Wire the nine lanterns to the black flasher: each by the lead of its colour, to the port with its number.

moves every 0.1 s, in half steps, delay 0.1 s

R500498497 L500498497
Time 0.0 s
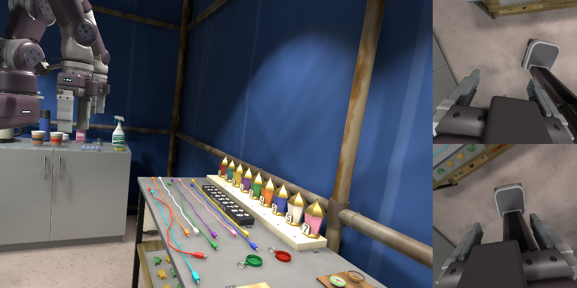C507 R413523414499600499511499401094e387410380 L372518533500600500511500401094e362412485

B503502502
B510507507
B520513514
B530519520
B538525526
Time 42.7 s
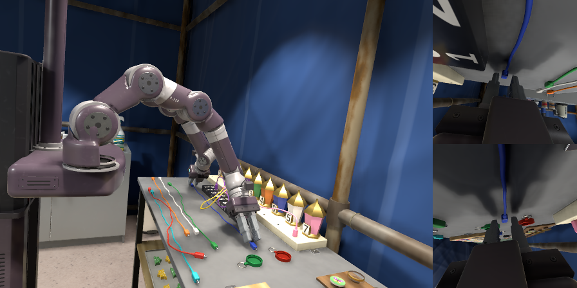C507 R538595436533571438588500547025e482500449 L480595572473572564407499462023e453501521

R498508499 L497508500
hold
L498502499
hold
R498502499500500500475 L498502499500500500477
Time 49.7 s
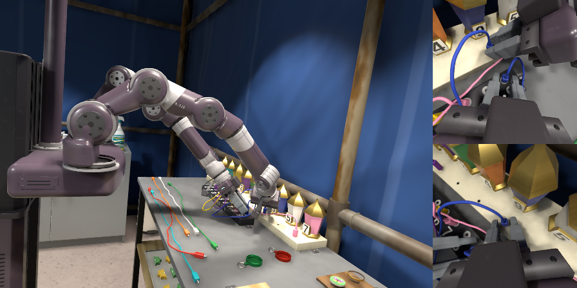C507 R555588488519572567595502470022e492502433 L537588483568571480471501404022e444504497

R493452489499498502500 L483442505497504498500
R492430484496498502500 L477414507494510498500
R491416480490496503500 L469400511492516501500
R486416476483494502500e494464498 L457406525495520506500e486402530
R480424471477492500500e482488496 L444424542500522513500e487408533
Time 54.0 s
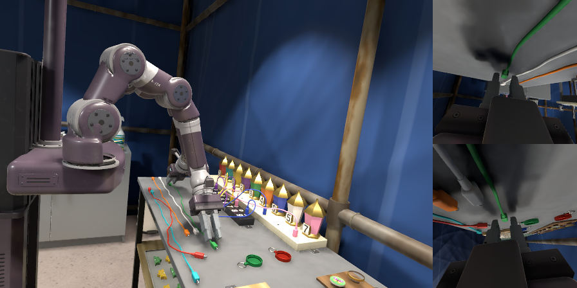C507 R509595431531570436589501545022e467492448 L453595567459571557418498443022e448492522

R498506499 L497508500
R498504499 L498504499
hold
L498504499498500499500
hold
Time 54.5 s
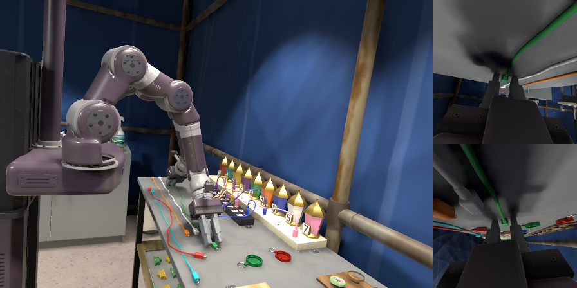C507 R509596430532570436589500546022e467493448 L453596567459571557418499443022e449493522

R498502499502500501478 L498502499500500500478
hold
hold
L497504500498500499500
hold
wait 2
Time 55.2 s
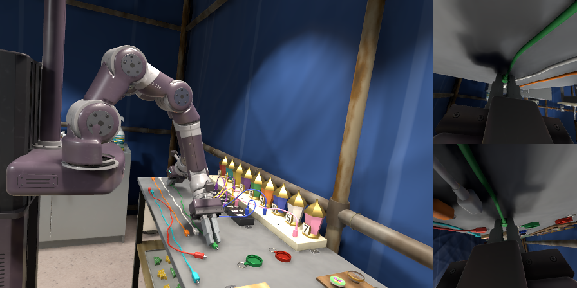C507 R509596431533570437589500546011e467493448 L453596567459571557418499443012e449493522

hold
R498476503506508499500 L505480497496494492500
R501446508514518496500 L513454493494488482500
R504420511526532493500 L520426488491478473500
R503408512536544493500 L526410483487470464500
R504404514542548495500 L533406480484466462500
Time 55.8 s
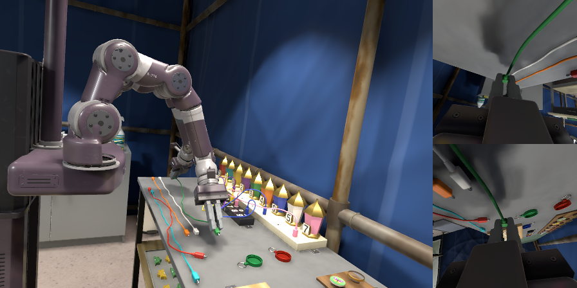C507 R510581433523581445596489524011e464478441 L458582565467582547429511431012e441477522

R508406516544550496500 L539414480483466461500
R510410523547548496500e483424454 L554430474481470459500e476464499
R514416531549544496500 L569448468477476459500
R520432549552540498500 L581468462474482456500
R526448567555534498500 L586482459474484459500
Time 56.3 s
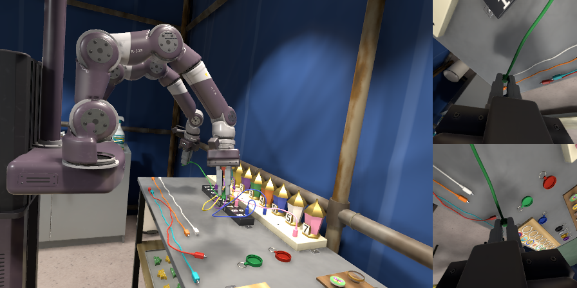C507 R513558442509598480596486475011e459459429 L474566557492597523455517412011e432464521

R530464578557528496500 L591488460474486459500
R531476583556524493500 L591490460474486459500
R533480584555522492500 L589488458474488459500
R534480586553520491500 L588488457475490460500
R533482587550518489500e507510501 L588490457477490461500
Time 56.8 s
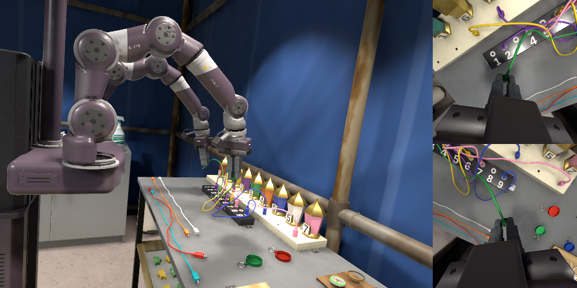C507 R522552465515595527586501449011e460458427 L499563546526597501472509404011e434464522

R531482586548518484500e505512504 L589490458479490463500
R533484587543518481500e500506503 L589488458481490462500e517524495
R533490584537518479500 L588486457484490462500
R527520572526516477500 L590488457486492463500
R519552556516514480500 L588496457489492466500
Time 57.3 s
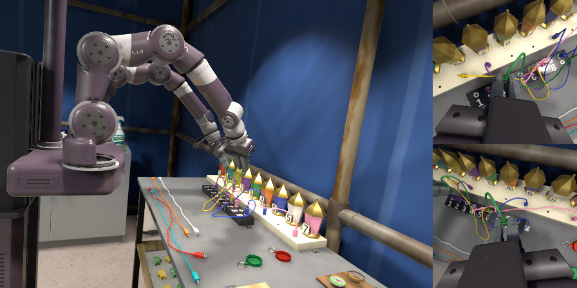C507 R531550486535578553578507438011e461462429 L521561536554584491482501402011e437470520

R511580531508512486500 L579522461495492471500
R501596511 L566550468497494478500
R497596500500502497500 L538572481498496486500
R496588499e507576508 L512582492e505550497
R494570501500502497500 L500568497
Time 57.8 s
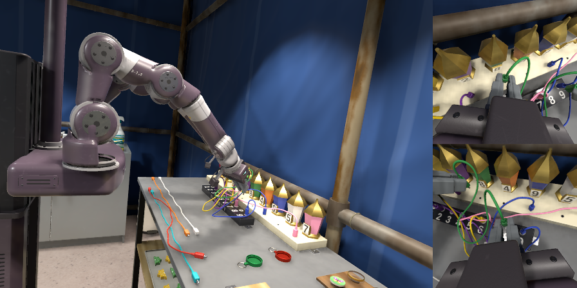C507 R533576491544572553574503433011e462489434 L538576528570571492488500401011e445491517

R496548499 L498550499
R496524499e508516506 L497524498
hold
hold
R498498499
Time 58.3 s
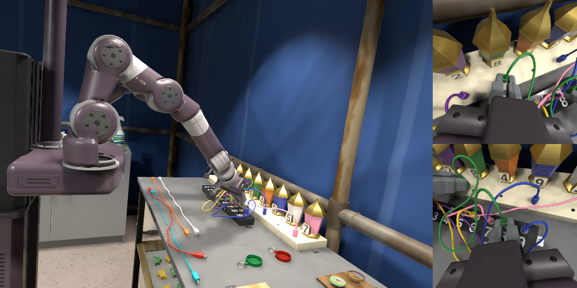C507 R533582492546572553574503433011e462494434 L537582528570571491488500401011e446496517

R500498497 L498500499
R502506494498500499500 L500508500
R506514489 L500512500501500498500
R505514491500500497500 L500508500
R500510500
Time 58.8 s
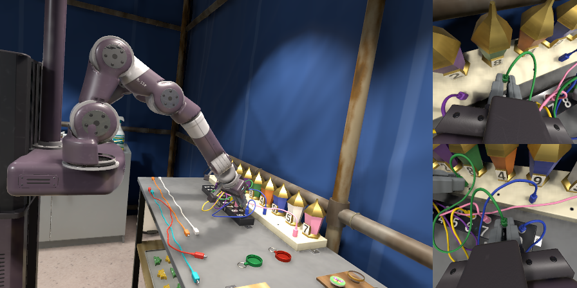C507 R534585490546572552574501433011e463496434 L538585528570571492488500401011e446499517

R491506511
R484500520
R479496527
R480498525
R488498516
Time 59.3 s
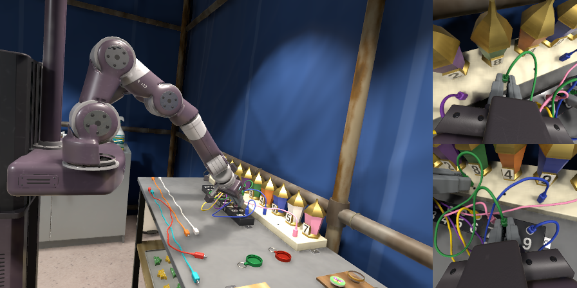C507 R531586495547572552574501432011e461497437 L538585528570571492488500401011e446499517

hold
R503496490
R510494477
R513494477
R509496482
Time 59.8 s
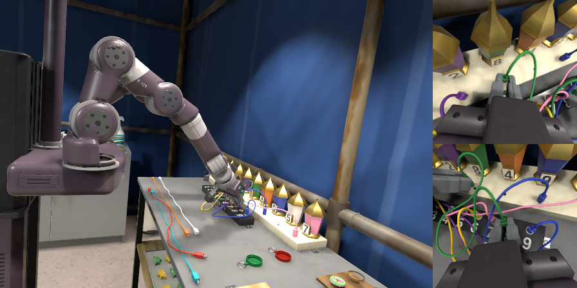C507 R532585493546571552574501433011e462496436 L538585528570571492488500401011e446499517

R503498490 L498500499
R501500496 L497504500
R500506500 L497508500
R498512499 L498510499
R498518499 L498516499
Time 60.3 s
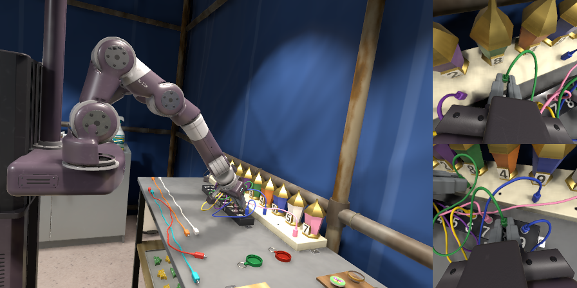C507 R533586492547571552574501433011e463497435 L538587528570571492488500401011e446501517

R497524498 L497524498
R497536498 L497536500
R498542499 L497542500
R498544499 L500542500
R498534499 L498534499
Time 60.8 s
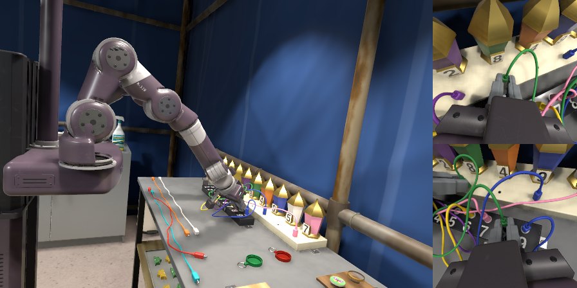C507 R533589492548569554574501433011e464501435 L538588528572568492488501401011e446506518

R498518499 L498520499
R498504499 L498506499
R498502499 L498502499
hold
hold
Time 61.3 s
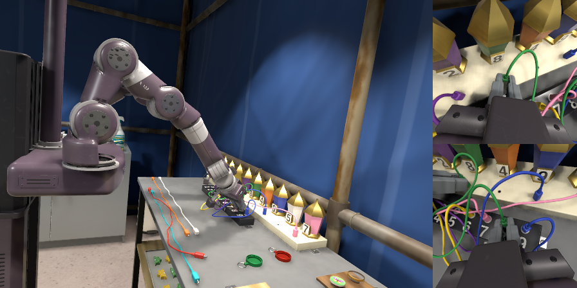C507 R533588492547571553574501433011e464499436 L538588528570571492488500401011e446503517

R498502499499502502511 L497502500502500501511
hold
hold
L498496499
R495484496500498500500 L494482498498500499500
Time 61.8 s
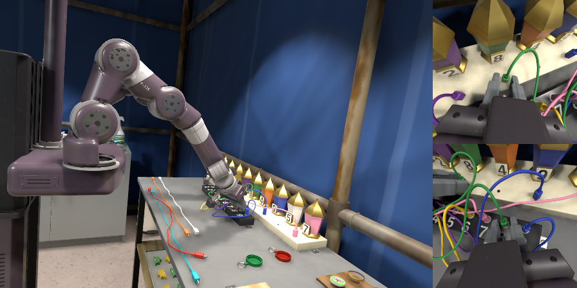C507 R533589492547572552573501432022e464499436 L538589528570571492488501401022e446503517

R492464494503496500500 L487456500
R490444490504494501500 L479426501498506499500
R486430486508488506500 L470402502498512499500
R484426482510482510500 L457400509500516503500
R482428484508476512500 L440416521505520509500
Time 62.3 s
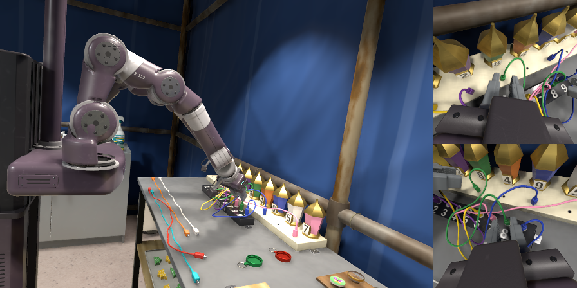C507 R530574489539570560579508439022e464484432 L531569530570570487481500402022e439485518

R479438481504472514500 L425444533509522517500
R470450474497472513500 L414476544511520524500
R461466469489472514500 L407498549515516530500
R455480464480474515500 L405504552520514533500
R453494460473474514500 L405506552524514534500
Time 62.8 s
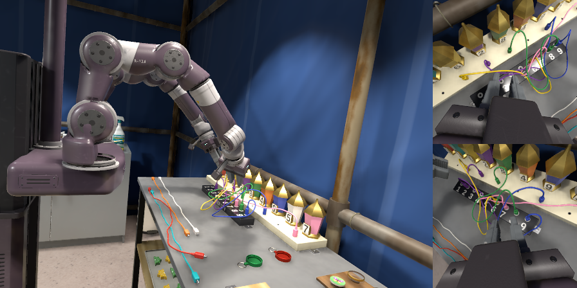C507 R522562481514577562590516460022e466470427 L508562541550586486464506407022e432469523

R451504459469474514500 L406508551527514537500
R450508460464476513500 L405508549527514540500
R450510460460476509500 L405506552529512541500
R453512460455474508500 L405506552532512540500
R451518461454474507500 L405506552533512542500
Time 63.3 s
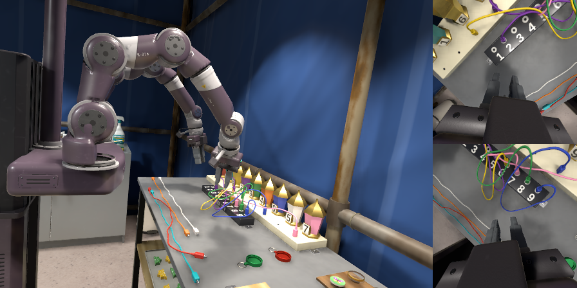C507 R509564470494594533596514477022e465462430 L483564556517598506448514415022e428462524

R456526462452474500500 L408510552533512542500
R460534466451472497500 L409518550535514543500
R464540471450472496500 L414532547535518543500
R469548475451470491500 L421544545533520542500
R472550478453466488500 L424554542532524540500
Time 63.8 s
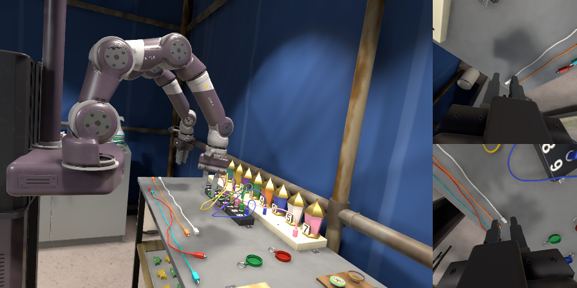C507 R498574461494599486600505499022e464465442 L459571569483592536430515430022e430466524

R473550479452464487500 L426558541529528538500
R475550480453464486500 L430556537524530537500
R478546483457464486500 L435554533521528532500
R481536485463468489500 L448544527516524525500
R487524490473476489500 L461532520514520518500
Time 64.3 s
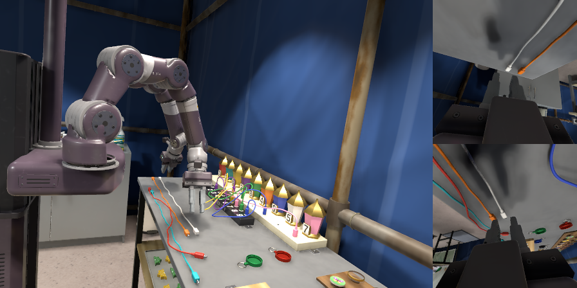C507 R492587457517584448595500531022e461479458 L442586579470575559412502452022e433481528

R492514491485486493500 L474520510508512512500
R497506495494494498500
L497500498502502501500
hold
hold
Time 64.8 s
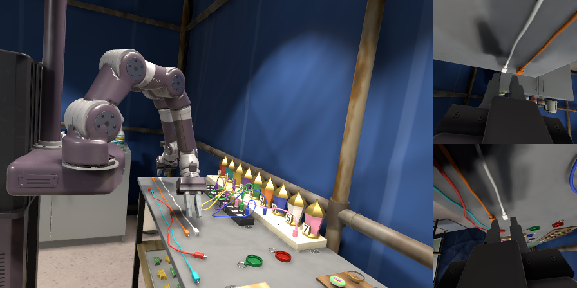C507 R492589456523579443593500537022e459482461 L439589581469571563409499457022e433484528

R503508487494500498500 L494508508500502500500
R507516475487500494500 L491516518500504500500
R508520473487498494500 L489520520500506500500
R509520476487498494500 L489520517
R505518481491498495500 L491518511500504500500
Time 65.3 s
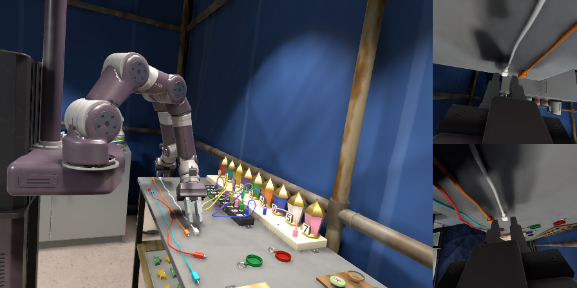C507 R494593451526572436592500538022e461489463 L437594585471571564408499460022e432488532

R504516488495498496500 L497516508
R501512493 L498512503
R498508496 L498508499501500498500
R500504497500500500500
hold
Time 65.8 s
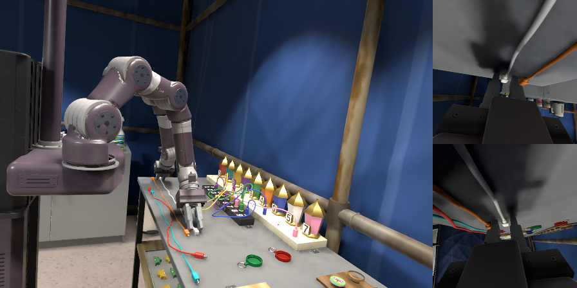C507 R494596449528570434592500539022e462492464 L436596586473571565408499462022e433491533

hold
hold
R500502497500500500477 L497502498500500500478
hold
R501502498
hold
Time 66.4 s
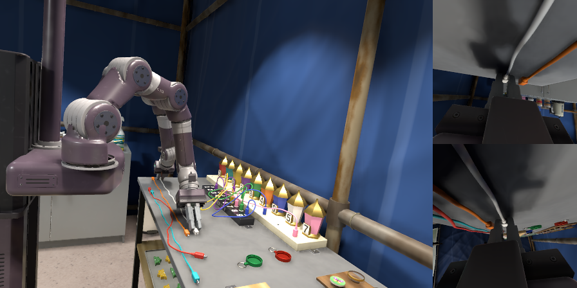C507 R494596449528569434592500539011e462493465 L436596586472571565408499462012e433491533

hold
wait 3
R504480501511508499500 L509478492502496497500
R509458502521516499500 L518450486505492494500
R510438497531524499500 L526422477506482489500
R511424499540534498500 L530406472505472484500
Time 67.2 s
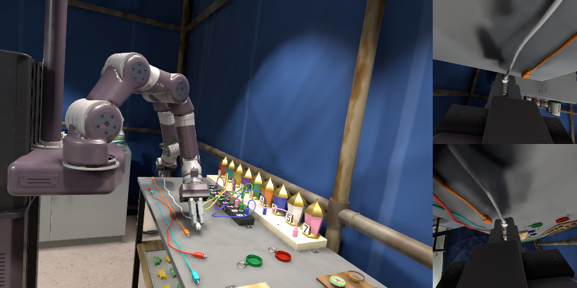C507 R496588450522579442596494528011e463481458 L440587584471570565411505455012e432483529

R512418502542540498500 L536404470502466478500
R513420503541542497500 L543414468497466472500
R516420505541544497500 L557434461488468467500
R519420505541544497500 L570454451479472463500
R531426509542542495500 L579474445473478460500
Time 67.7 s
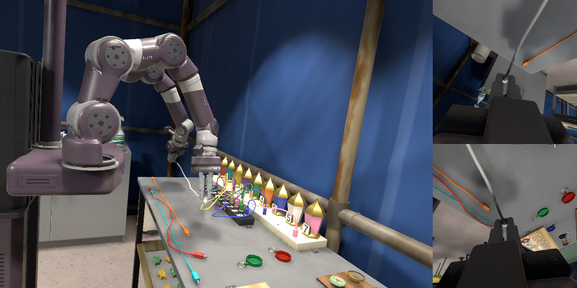C507 R500566451508596473598488484011e459460438 L454567574475582551432523430012e429467522

R544436515543540494500 L583486443471482459500
R559452519545536492500e509472463 L583490443468482460500e500490497
R571466523544534489500e511488483 L583490443468484460500e500488500
R576478527544532486500e520500478 L586492443467486458500e502492501
R576484527544528484500e512504489 L584492442465488460500e502494504
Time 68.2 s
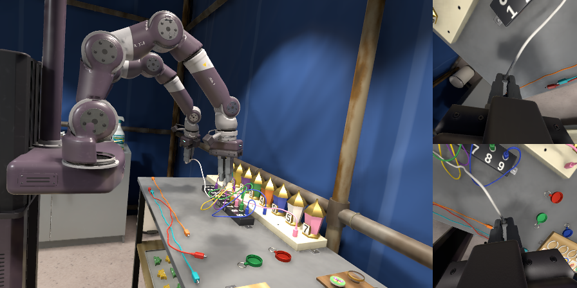C507 R517554458513599511585495447011e461454428 L477564558502597523454521414012e429463521

R577484525541526481500 L583490443467488461500
R579484527537526479500 L583490443468488460500
R580484528536524477500 L584490442468490460500
R580484528531522476500 L583490443470492461500
R580488528527520476500 L583488443471492462500
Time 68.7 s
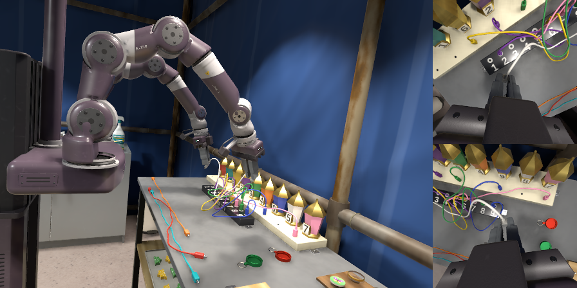C507 R540550465537585537569502428011e466459426 L500562543535594497469508405012e431464521

R577498528524518476500 L583490443474490462500
R561528523516514480500 L586490443479490463500
R543560516510508485500 L583494443482492465500
R523582510505504491500 L574520449486490469500
R505592507 L558550459493486474500
